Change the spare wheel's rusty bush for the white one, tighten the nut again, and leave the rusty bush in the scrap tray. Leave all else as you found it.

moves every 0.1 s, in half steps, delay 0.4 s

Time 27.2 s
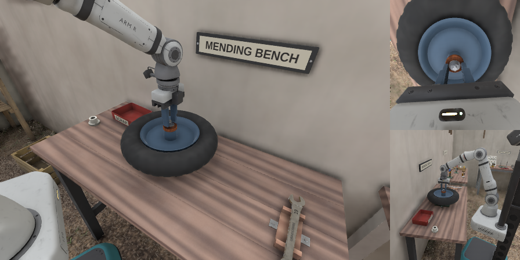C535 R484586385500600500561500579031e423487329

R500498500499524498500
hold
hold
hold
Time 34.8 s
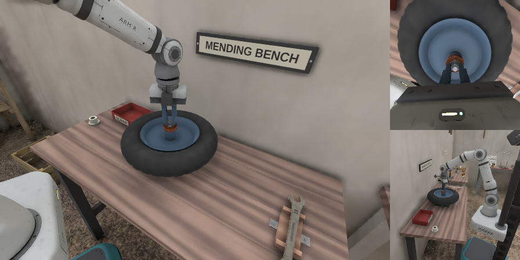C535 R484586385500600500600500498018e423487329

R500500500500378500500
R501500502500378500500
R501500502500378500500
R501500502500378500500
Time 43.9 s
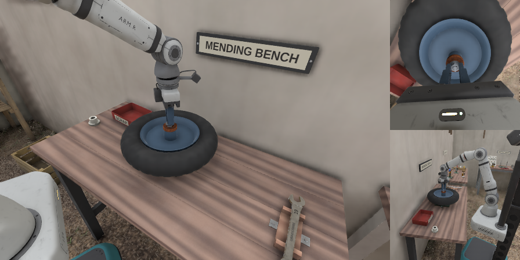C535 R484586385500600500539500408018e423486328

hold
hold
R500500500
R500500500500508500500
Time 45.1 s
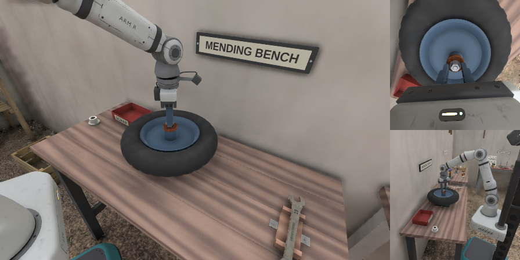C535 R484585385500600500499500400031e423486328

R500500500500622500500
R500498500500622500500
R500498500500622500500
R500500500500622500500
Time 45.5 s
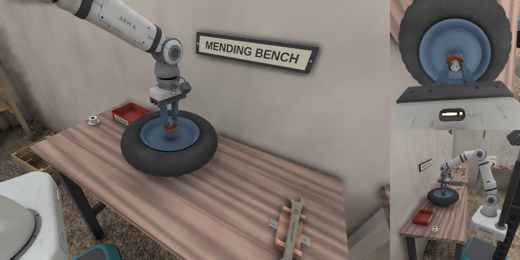C535 R484585385500600500422500438031e423486328

R500500500500622500500
R500500500501622502500
R500500500501622502500
R500500500500622500500
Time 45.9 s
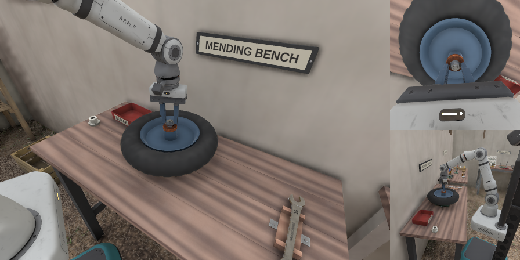C535 R484585385500600500402500522031e423486328

R500500500500622500500
R500500500500622500500
R499498498500622500500
R500498500500622500500
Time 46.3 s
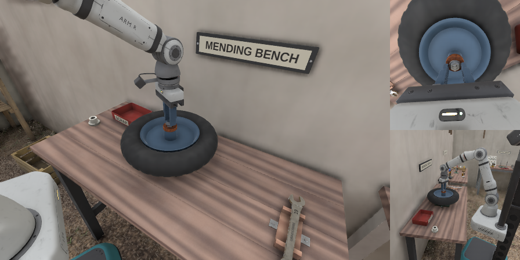C535 R484585385500600500456500590031e423486328

R500500500500622500500
R500500500500620500500
R500500500500616500500
R500500500500604500469
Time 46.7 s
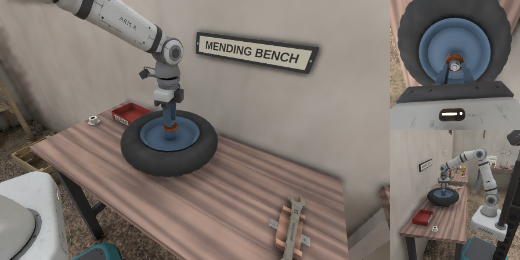C535 R484585385500600500542500591031e423486328

R500500500500564500500
R500500500500524500500
hold
hold
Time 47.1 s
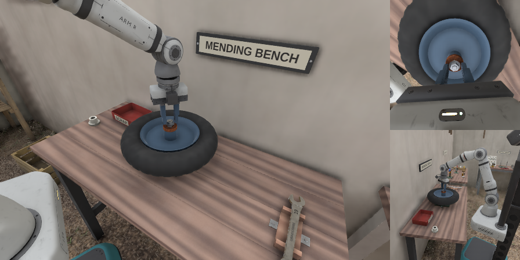C535 R484585385500600500596500526031e423486328

hold
hold
hold
R500498500502460499500
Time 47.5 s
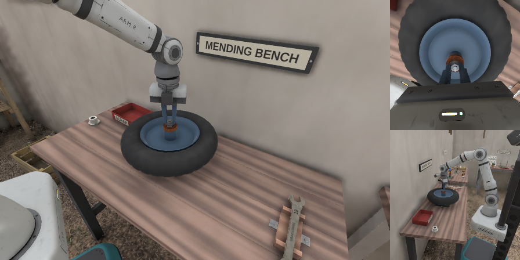C535 R484585385500600500600500498018e423487329

R500498500502418499500
R502498499500392500500
R502498499500384500500
R502498499502380499500
R502498499502378499500
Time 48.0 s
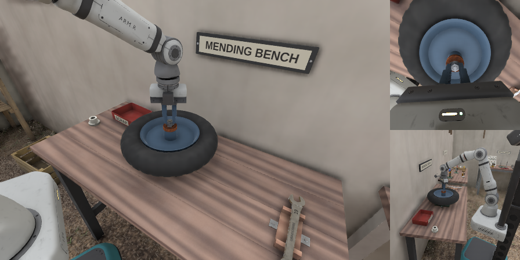C535 R484585385500600500599500517018e423486328

R503498500500378500500
R503498500500378500500
R503498500502378499500
R503498500502378499500
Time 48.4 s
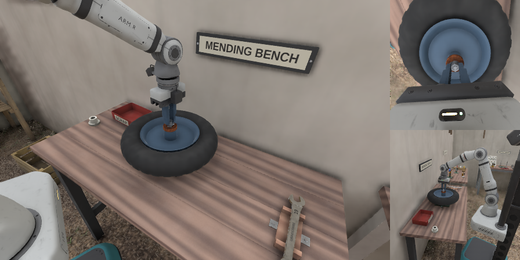C535 R484585385500600500553500585018e422486328

R501498502502378499500
R501498502502378499500
R501498502502378499500
R501498502502378499500
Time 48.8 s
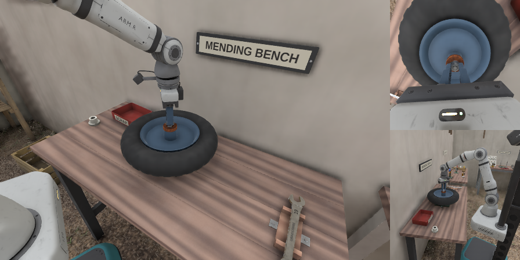C535 R484585385500600500467500595018e423486328

R501498502502378499500
R501498502502378499500
R501498502502378499500
R501498502500378500500
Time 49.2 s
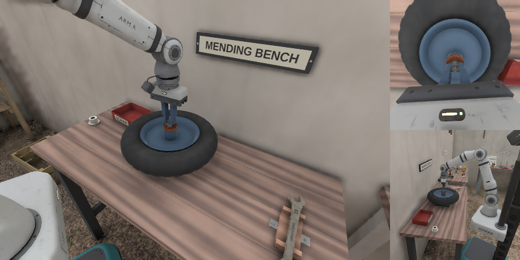C535 R484585385500600500406500534018e423486328

R501498502500386500500
R500500500502402499500
R500496500502440499500
R500492500
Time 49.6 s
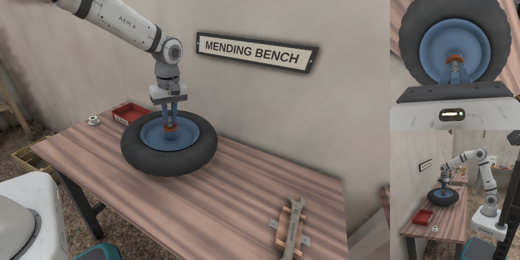C535 R484585385500600500414500448018e422486328

hold
hold
hold
R500486500
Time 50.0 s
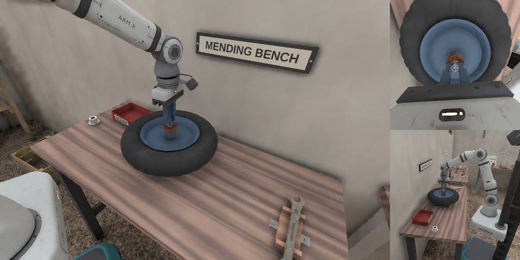C535 R484585385500600500456500410018e422486328

R503474497
R522476489
R541492481
R550522476
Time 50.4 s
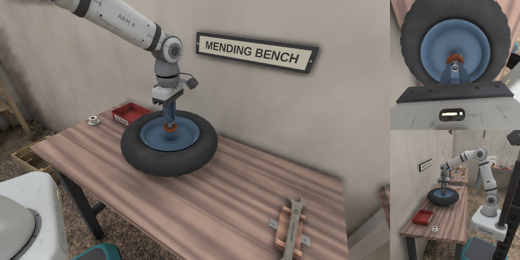C535 R484584385500600500456500410018e422486328

R547548476
R539564481
R530566485
R515556493
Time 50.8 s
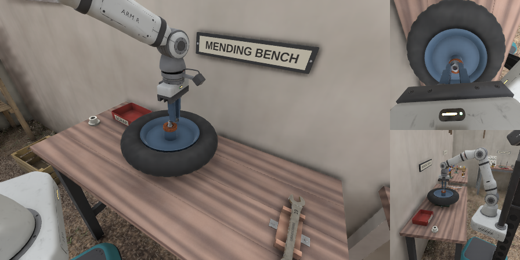C535 R490581382500600500456500410018e423486327

R505542496
R499530498
R500520500
R500510500
